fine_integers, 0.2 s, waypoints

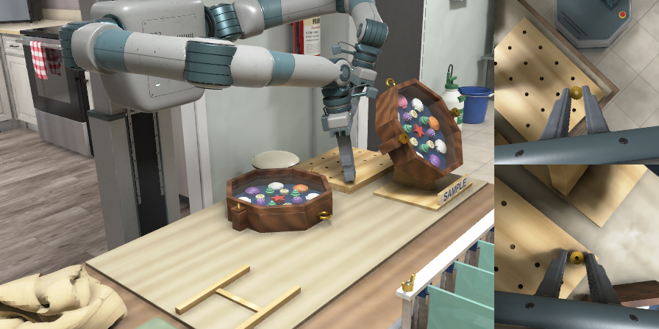R 612 149 50, 15 9 -99, 51 -86 0, 34. L 467 334 116, -18 -23 -96, -79 61 0, 20. Base. Camera 1359 -962 566, -66 66 -34, 72 69 -5
61238,14882,5005,-29773,-8069,-2566,3351,46744,33424,11570,12609,-25771,1835,2038,0,0,0

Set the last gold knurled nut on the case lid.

61259,14917,4976,-29780,-8071,-2637,3352,46755,33410,11581,12607,-25773,1839,1028,-1,-5,-3
